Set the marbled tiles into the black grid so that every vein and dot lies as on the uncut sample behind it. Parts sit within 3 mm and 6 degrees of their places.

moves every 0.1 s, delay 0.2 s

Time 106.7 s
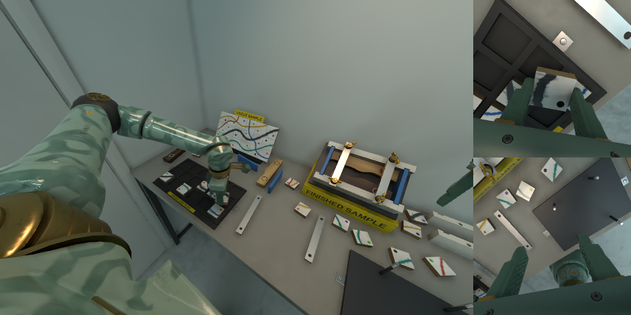C539 R602562287500600500552500414064e617509216 L482622347500600500478500403045e415538335 E536539

L456502540501518501500e481505488
L461504536501517500500e487508491
L466505531500514500500
L476506522500510500500
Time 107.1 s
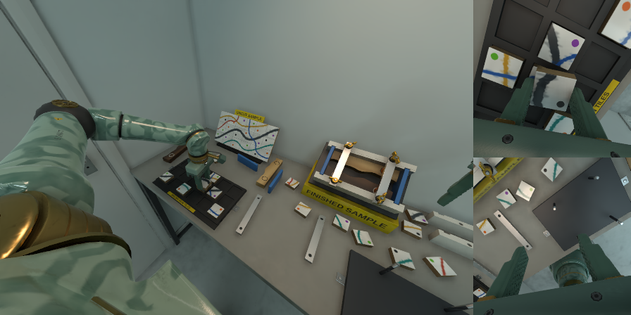C539 R601562287500600500552500414064e617509216 L465622363500600499455500411045e407539330 E536539

L486507513501506501500
L494504506501503501500
L498501502
hold
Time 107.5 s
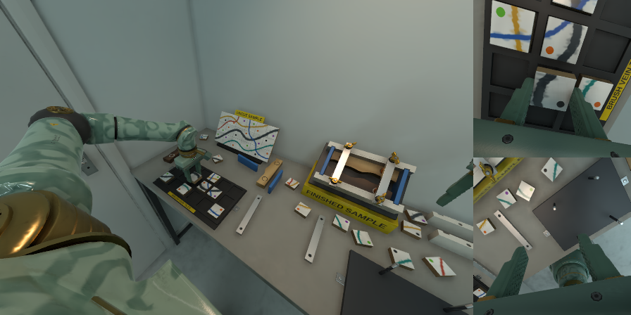C539 R602562287500600500552500414064e617509216 L454626373500600499441499419045e405541329 E536539

hold
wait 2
L501499499
hold
hold
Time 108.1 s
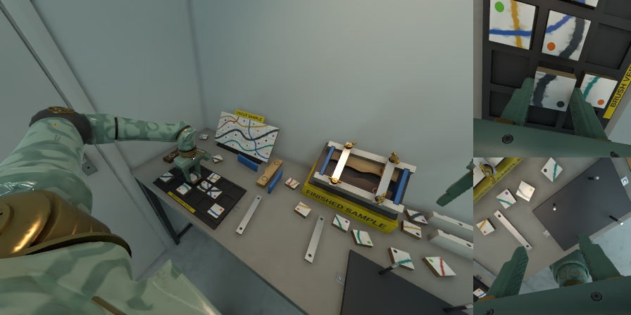C539 R602562287500600500552500414064e617509216 L453626374499600500441499419045e405541329 E536539

hold
L499505499
L499510499500501500500
L499512499
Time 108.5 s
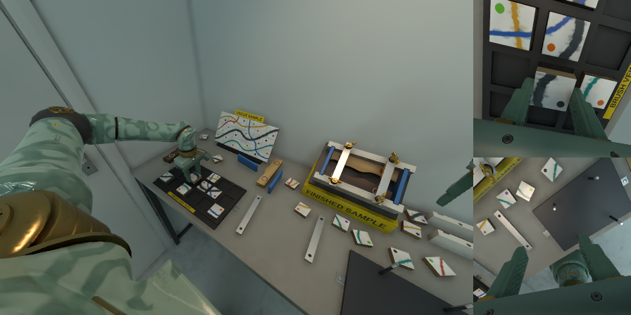C539 R602562287500600500552500414064e617509216 L453627374499600500441499419045e405542330 E536539

L500511499
L500508499
L500504500500500500510
L499502500500500500505
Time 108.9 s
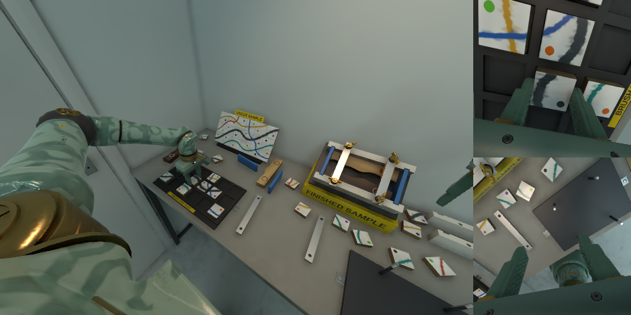C539 R602562287500600500552500414064e617509216 L453632374499600500440499420045e407543330 E536539

L499500500
L500490499
L502481498500501500500
L513481495500506500500
